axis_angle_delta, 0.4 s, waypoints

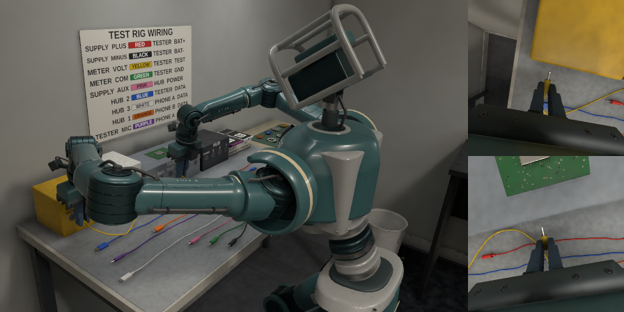R 503 13 64, 18 0 -98, -1 -100 0, 9. L 505 376 64, 18 -1 -98, 0 -100 1, 9. Base. Camera -299 853 611, 53 -76 -38, -81 -59 4

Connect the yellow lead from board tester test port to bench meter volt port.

right position: 0.4 0.0 -0.3; gripper: 0.1
left position: 0.4 0.0 -0.3; rotation: 0.28 -0.48 0.83 0.2; gripper: 0.0
base: 0.0 0.0 0.0
